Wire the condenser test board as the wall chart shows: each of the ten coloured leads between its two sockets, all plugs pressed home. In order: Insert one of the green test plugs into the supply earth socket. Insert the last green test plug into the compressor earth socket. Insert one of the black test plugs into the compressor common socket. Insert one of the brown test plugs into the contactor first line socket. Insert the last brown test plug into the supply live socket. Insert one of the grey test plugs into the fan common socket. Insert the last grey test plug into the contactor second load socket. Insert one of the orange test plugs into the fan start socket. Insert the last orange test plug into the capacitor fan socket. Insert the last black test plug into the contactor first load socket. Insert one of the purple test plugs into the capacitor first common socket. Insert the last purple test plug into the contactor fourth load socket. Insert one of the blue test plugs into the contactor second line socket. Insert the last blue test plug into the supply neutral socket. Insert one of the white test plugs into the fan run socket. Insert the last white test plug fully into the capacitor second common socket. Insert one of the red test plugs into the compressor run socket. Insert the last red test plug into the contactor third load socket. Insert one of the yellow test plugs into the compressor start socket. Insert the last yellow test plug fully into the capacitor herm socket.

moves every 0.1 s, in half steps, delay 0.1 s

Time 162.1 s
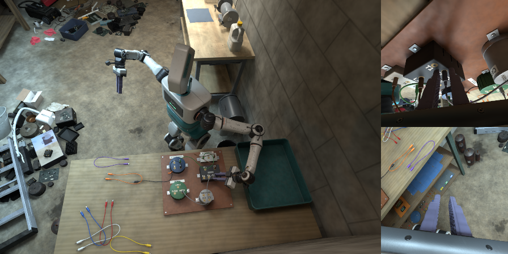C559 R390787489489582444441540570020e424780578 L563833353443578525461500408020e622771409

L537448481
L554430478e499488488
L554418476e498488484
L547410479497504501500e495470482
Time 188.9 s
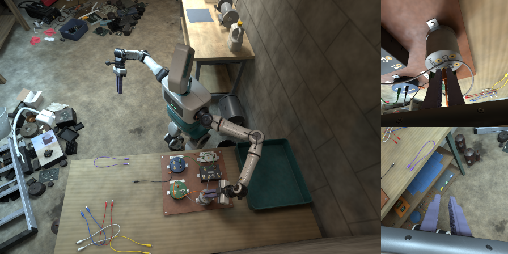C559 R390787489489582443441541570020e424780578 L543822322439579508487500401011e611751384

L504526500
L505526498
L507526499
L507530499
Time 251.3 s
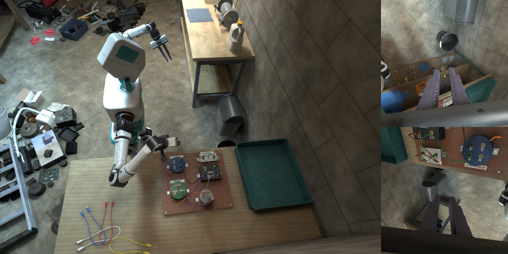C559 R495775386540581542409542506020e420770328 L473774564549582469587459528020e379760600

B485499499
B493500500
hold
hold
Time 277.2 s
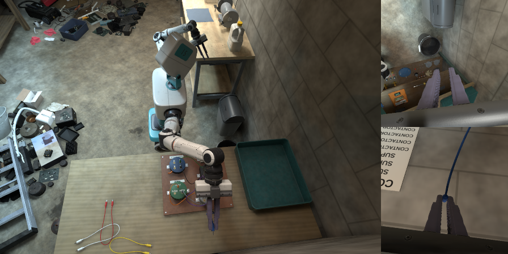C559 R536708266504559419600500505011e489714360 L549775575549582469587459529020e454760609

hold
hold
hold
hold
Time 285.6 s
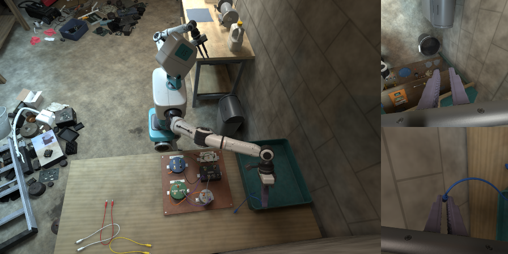C559 R607756297509571430513569572011e531721368 L549775575549582469587459529020e454760609

R443558573507476529500
R437556573508476530500
R435554572508478532500
R435554572508478532500
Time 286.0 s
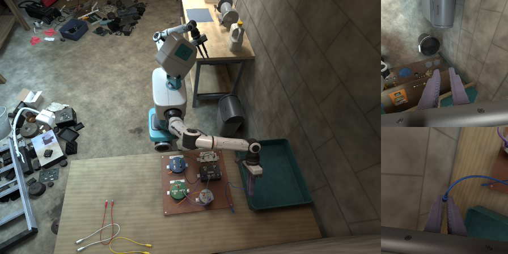C559 R593770315506575434479565573011e514717361 L549775575549582469587459529020e454760609

R435556572508478532500
R436556570508478532500
R436554570508478530500
R435554572508478530500
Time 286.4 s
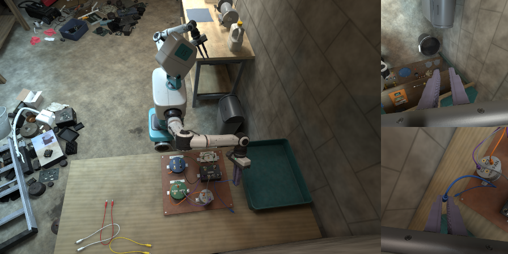C559 R579782331500579438452554569011e506716359 L549775575549582469587459529020e454760609

R435554572508478532500
R437554573508478532500
R437554573508480530500
R438556571508480530500
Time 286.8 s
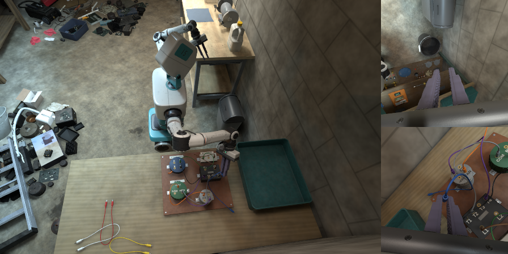C559 R566793346494580441432540561011e504716359 L549775575549582469587459529020e454760609

R437556573508480530500
R437556573509480528500
R441556568509480528500
R456568550509480528500
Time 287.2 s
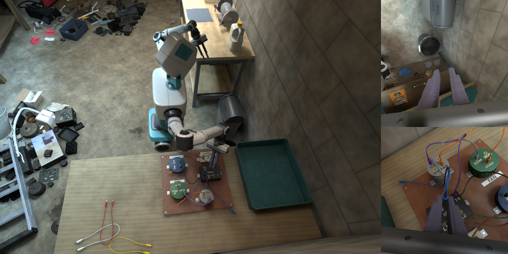C559 R551807363484581443414517549011e510717360 L549775575549582470587459529020e454760609

R474580528508482526500
R490576513509488519500
R498560504506492511500
R499540502504494506500
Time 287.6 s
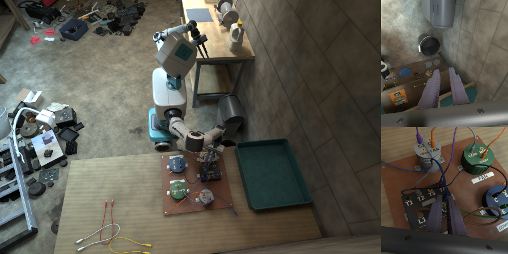C559 R547821367477581445409502540011e520721360 L549775575549582470587459529020e454760609

R502524501
R502512501
hold
hold
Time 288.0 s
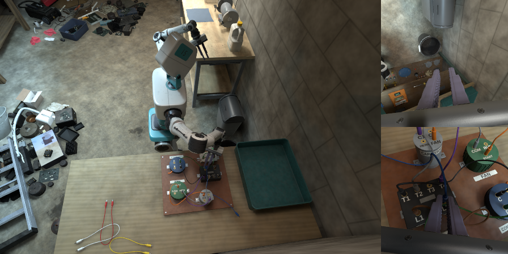C559 R547826367477581446408500538011e524724360 L549775575549582469587459529020e454760609

hold
hold
hold
hold
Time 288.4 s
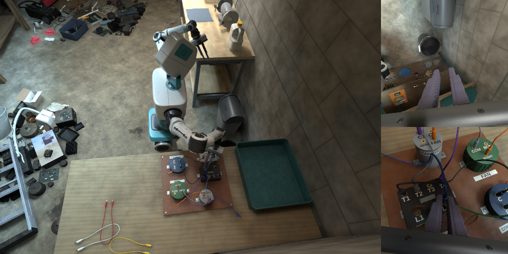C559 R547826367477581446408500538011e524724360 L549775575549582469587459529020e454760609

hold
hold
hold
hold
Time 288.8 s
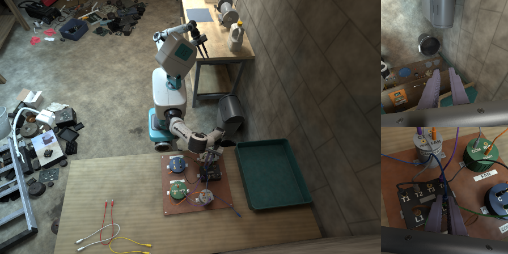C559 R547826367477581446408500538011e524724360 L549775575549582469587459529020e454760609

hold
hold
hold
hold
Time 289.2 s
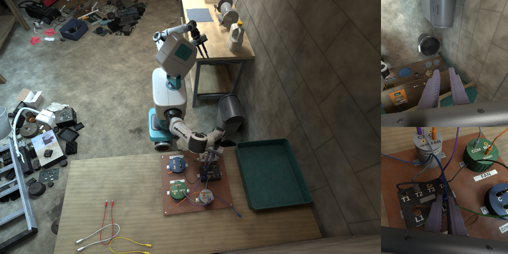C559 R547826367477581446408500538011e524724360 L549775575549582469587459529020e454760609

hold
hold
hold
hold
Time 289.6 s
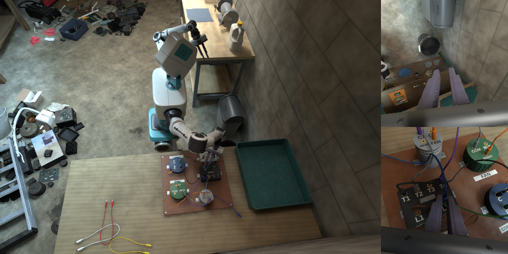C559 R547826367477581446408500538011e524724360 L549775575549582469587459529020e454760609

hold
hold
hold
hold
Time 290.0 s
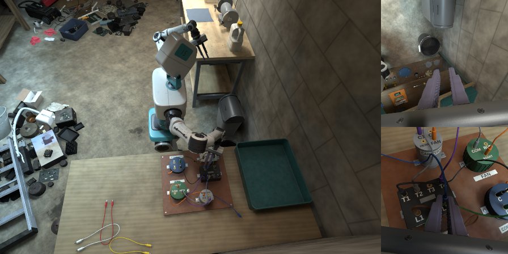C559 R547826367477581446408500538011e524724360 L549775575549582469587459529020e454760609

hold
hold
hold
hold
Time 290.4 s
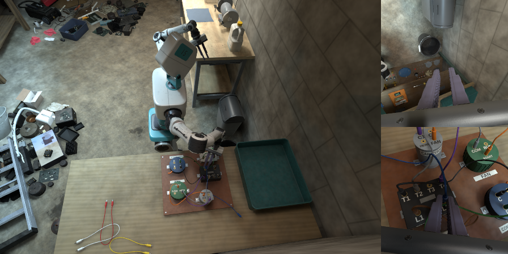C559 R547826367477581446408500538011e524724360 L549775575549582469587459529020e454760609

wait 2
R500502500
R500506500
R500508500
R501508498
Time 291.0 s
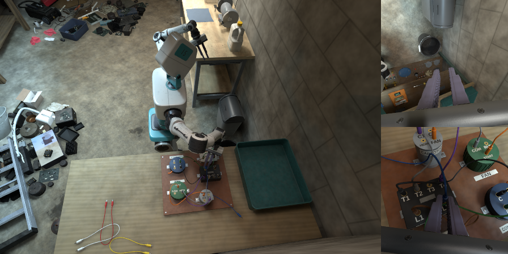C559 R547827367477581446408500538011e525724360 L549775575549582469587459529020e454760609

R500508500
R500508500
R500508500
R500510500
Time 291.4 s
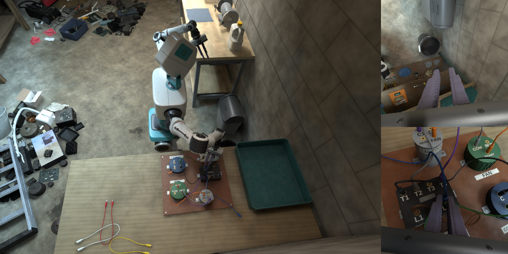C559 R547829367477581446408500538011e526725360 L549775575549582469587459529020e454760609

R500512500
R500512500
R501514498
R500516500500500500500
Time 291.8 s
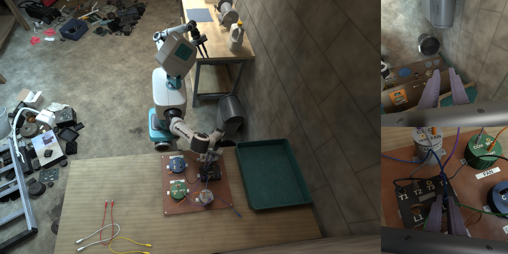C559 R547831368477581445408500538011e528726361 L549775575549582469587459529020e454760609

R502514501
R502516501
R502520501
R501524503
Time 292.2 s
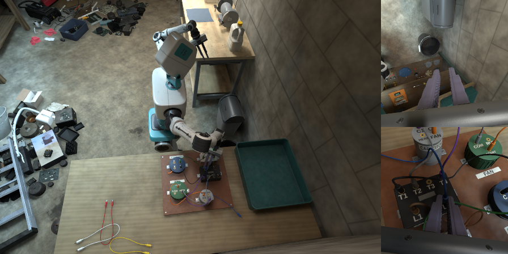C559 R548832368477579444408500539011e530726362 L549775575549582469587459529020e454760609

R501526503
R503530503
R503502499500500500500
hold
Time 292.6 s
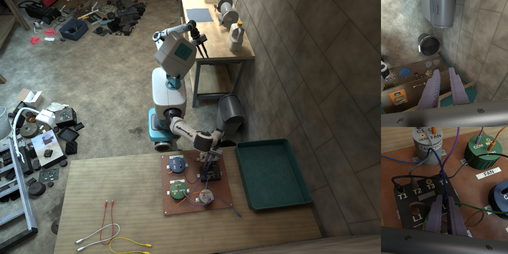C559 R548832368477578442408501538011e532726364 L549775575549582469587459529020e454760609

hold
hold
hold
hold
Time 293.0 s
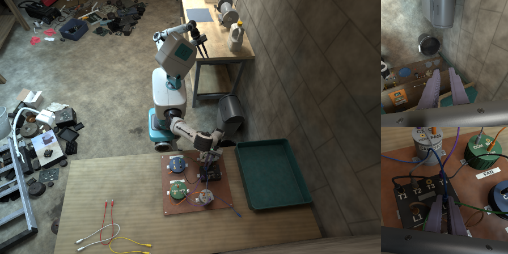C559 R548832368476578443408500539011e532726363 L549775575549582469587459529020e454760609

hold
hold
R503490499505500498500
R502480501508500497500
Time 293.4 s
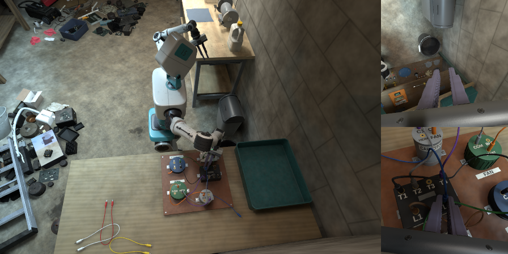C559 R548832368476579443408500539011e532726363 L549775575549582469587459529020e454760609

R503482508505498498500
R505490518
R506498525
R504500526
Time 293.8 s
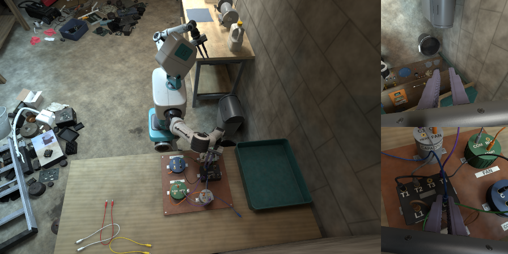C559 R548829370478581446407500538011e528725361 L549775575549582469587459529020e454760609

R502500525
R502498521
R502492510
R500486500
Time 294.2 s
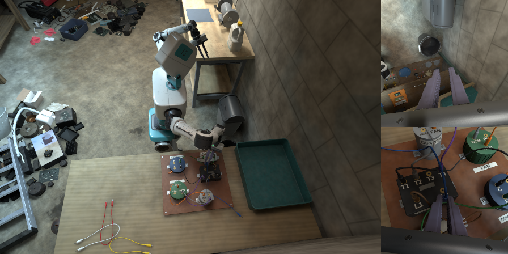C559 R549829375478581446407500538011e532724365 L549775575549582470587459529020e454760609

R497486488
R495488476
R496496470
R497504468
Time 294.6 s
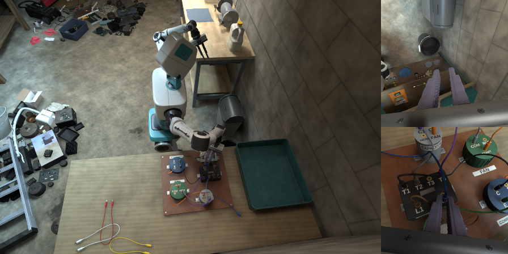C559 R548826371477581446408500538011e528723363 L549775575549582469587459529020e454760609

R499510478
R500514491
R499510497
hold
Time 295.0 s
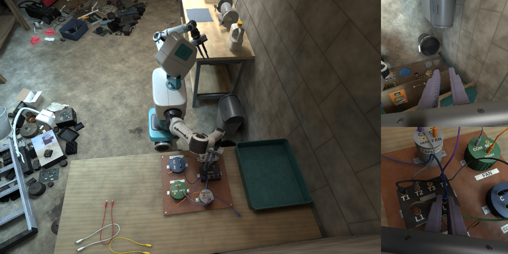C559 R548828367477581446408500538011e526725360 L549775575549582469587459529020e454760609

hold
hold
R500500500498502499500
hold
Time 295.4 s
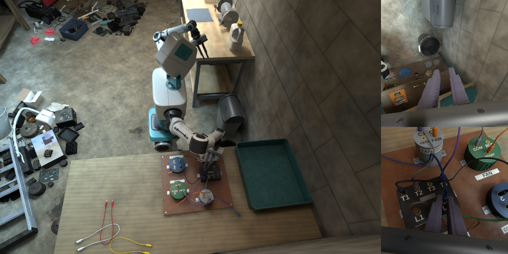C559 R548828367477581446408500538011e526725360 L549775575549582469587459529020e454760609

R500502500
R500504500
R500506500
R500508500
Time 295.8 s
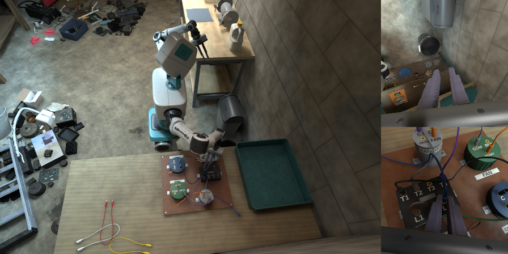C559 R548829367477581445408500539011e527726360 L549775575549582469587459529020e454760609

R500510500
R500512500
R502514501
R502516501
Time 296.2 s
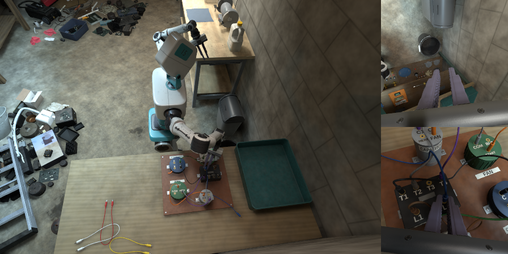C559 R547831367477580445408500539011e528726361 L549775575549582469587459529020e454760609

R502514501
R501516503
R503520503
R503524503505500498500
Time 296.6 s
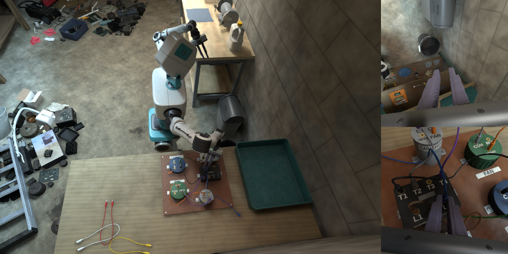C559 R547833368477579444408501539011e531727362 L549775575549582469587459529020e454760609

R503520503
R505524504
R504530506
R503502499502500501500
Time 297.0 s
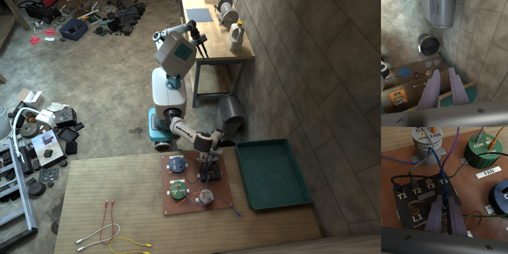C559 R548833368476578443408501539011e532727363 L548775575549582469587459529020e454760609

R503502497503500499500
hold
R503502499
hold
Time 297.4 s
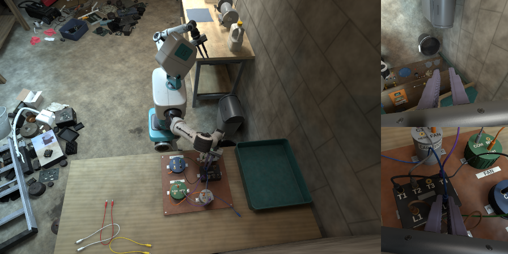C559 R548833368476579443408500539011e532727363 L549775575549582469587459529020e454760609

hold
R500500500500500500500
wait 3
R500500500500500500510
R500500500500500500509
hold
hold
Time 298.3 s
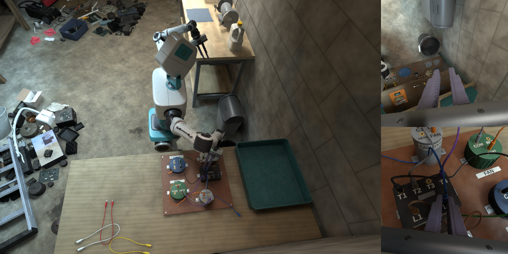C559 R548833368476579443408500539021e532727363 L549775575549582469587459529020e454760609

R502498501
R508482512
R514462528
R520442544e499488508
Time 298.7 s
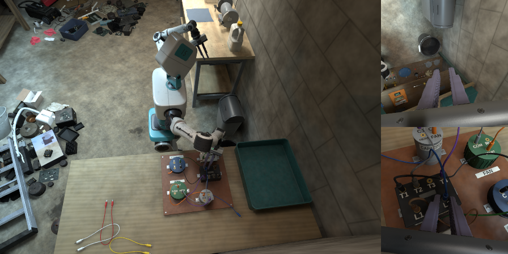C559 R549829371476579443408500539020e532725364 L549775575549582470587459529020e454760609

R523424552e497486512
R522416549500504496500e489470519
R521412542502508490500
R520408518504518482500
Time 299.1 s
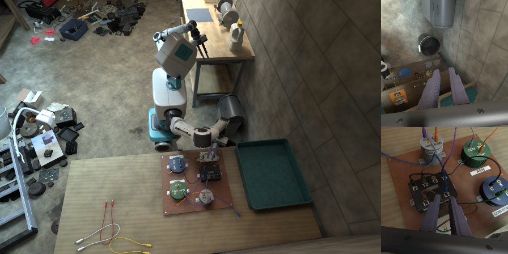C559 R554813380478580444409503541020e530721367 L549775575549582469587459529020e454760609

R520408489506528472500
R525416463507532466500e417490465
R532430444507532464500e422502463
R539450428506534463500
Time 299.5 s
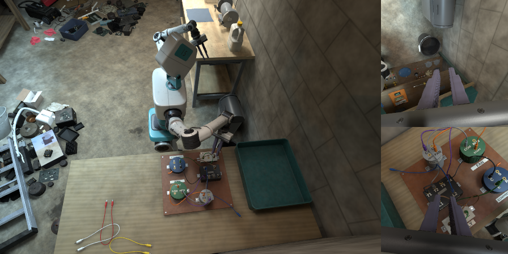C559 R559793376486587452422519559020e516717362 L549775575549582469587459529020e454760609

R545468415505534465500e446526463
R548484407505534465500e456532467
R549492406506534463500
R549496404504534462500
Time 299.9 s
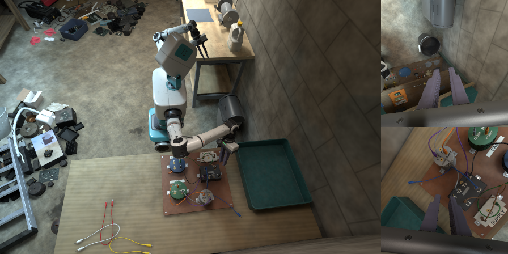C559 R569787358499592460447534578020e503722353 L549775575549582469587459529020e454760609

R549498404504534462500
R549502404505534460500
R549502404505534460500
R549504404506534461500
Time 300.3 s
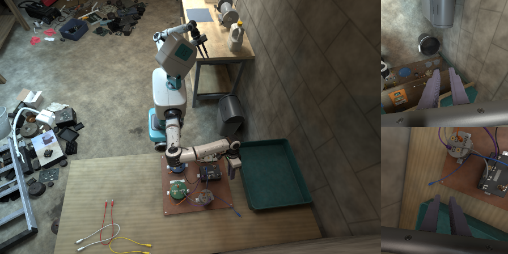C559 R581786334518591463485539591020e496735345 L549775575549582469587459529020e454760609

R550508402506534461500
R549518404505536460500
R548528407505536460500
R543548418504534462500
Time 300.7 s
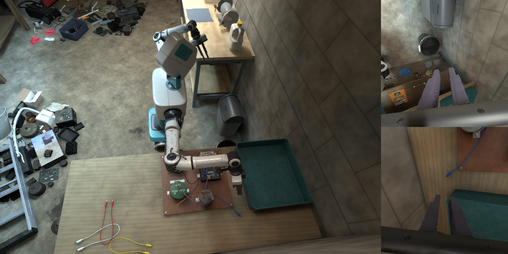C559 R590789316532587462517534592020e495742342 L549775575549582469587459529020e454760609

R536568433504534462500
R526584452504534462500
R516594470506534463500
R509600484506532461500
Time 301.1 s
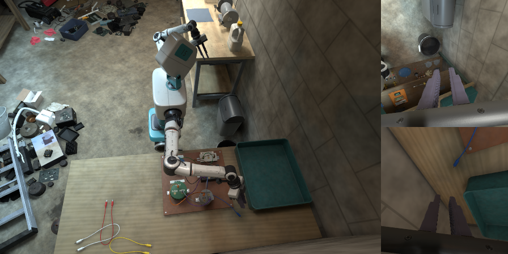C559 R597805303544578456549521585020e493748341 L549775575549582469587459529020e454760609

R505602494506530463500
R500604500505524469500
R501604503505518478500
R501590503503510488500
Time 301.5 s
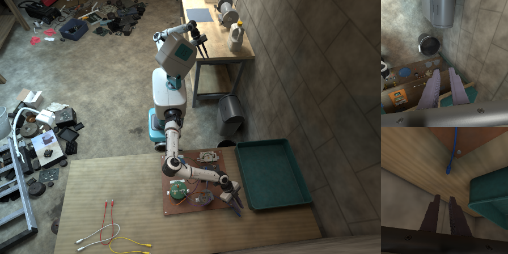C559 R598827301553568449568503573020e493751340 L549775575549582469587459529020e454760609

R500568500
R499538502
hold
R498502499
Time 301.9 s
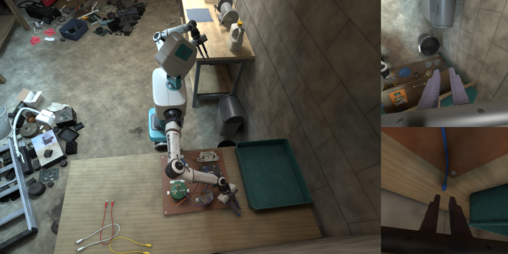C559 R598840302553566448570499571020e497757339 L549775575549582469587459529020e454760609

hold
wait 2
R506508492503500503506
R512518483506496507500
R514530482509494510500
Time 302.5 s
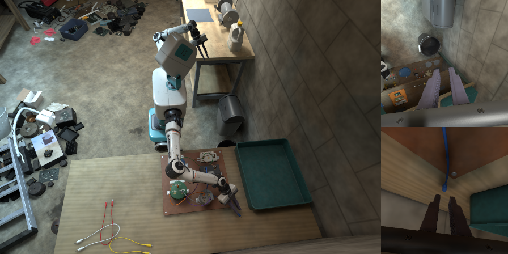C559 R599840301552567448570500571020e498758339 L549775575549582469587459529020e454760609

R512534483510494511500
R509530491508496508500
R504524495
R501516498
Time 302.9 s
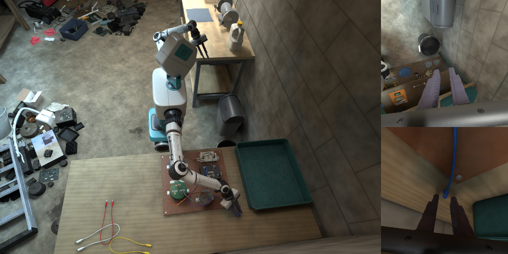C559 R601848297549575455567500574026e502764339 L549775575549582469587459529020e454760609

R500510500
R500504500
hold
hold
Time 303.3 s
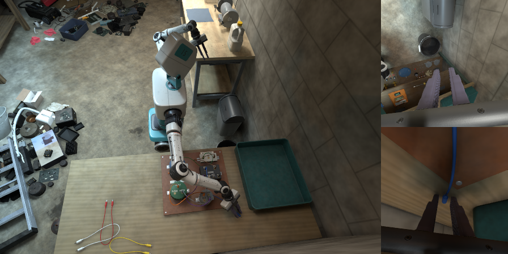C559 R601850297549574455568500574026e503765339 L549775575549582469587459529020e454760609

R500500500500500500474
hold
hold
hold
hold
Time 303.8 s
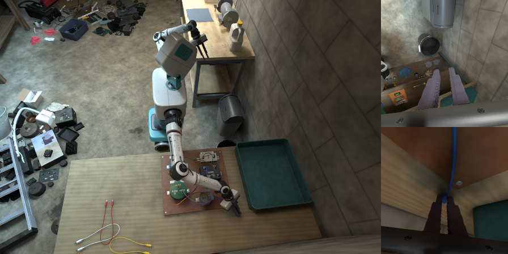C559 R601850297549574455568500574011e503765339 L549775575549582469587459529020e454760609

hold
R500484500
R500458500
R500430500
R500408500499498502500
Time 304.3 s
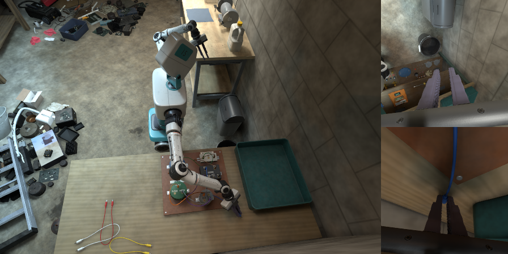C559 R602843297549574455568500574011e500761339 L549775575549582469587459529020e454760609

R499398508499488508500
R499400517494472519500
R500406524490458526500
R500412529489448530500
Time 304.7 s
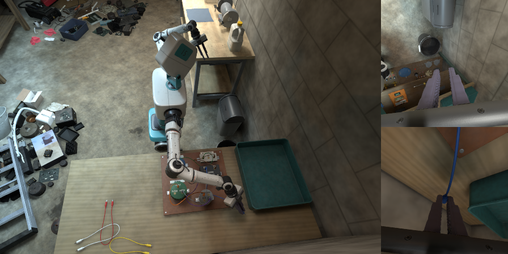C559 R601821300548577459555509583011e496754339 L549775575549582470587459529020e454760609

R501416533487444529500
R500420535486442527500
R502428540485442524500
R507436547486440522500
